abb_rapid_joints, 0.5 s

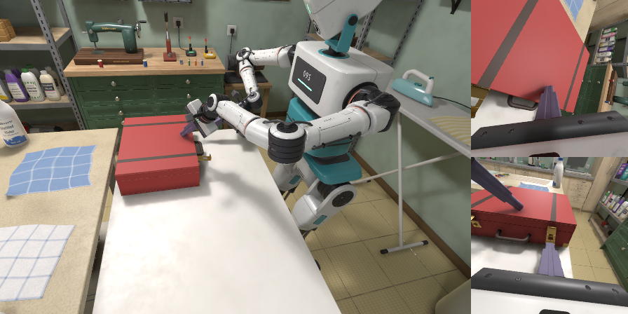R joints 62 59 -106 137 -12 -80 101, 463 -218 64, 87 -2 -50, -2 -100 0, 0. L joints 85 15 -95 88 -115 46 121, 565 -113 118, 42 -52 -74, 46 -58 67, 0. Torso joints 344. Base. Camera 618 729 681, -24 -74 -63, -96 26 7
T_ROB_R: MoveAbsJ [61.6,59.3,-105.8,137.0,-12.3,-79.8,101.4], vmax, fine, tool0;
T_ROB_R: g_MoveTo 0.0;
T_ROB_L: MoveAbsJ [85.5,15.0,-94.9,88.2,-115.0,45.9,121.5], vmax, fine, tool0;
T_ROB_L: g_MoveTo 0.0;
Set_torso [344.4];
Set_base [0.0,0.0,0.0];

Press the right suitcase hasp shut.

T_ROB_R: MoveAbsJ [61.0,58.2,-105.4,133.6,-12.5,-77.6,102.0], vmax, fine, tool0;
T_ROB_R: g_MoveTo 2.9;
T_ROB_L: MoveAbsJ [85.2,14.8,-95.0,87.7,-114.8,45.9,121.2], vmax, fine, tool0;
T_ROB_L: g_MoveTo 1.1;
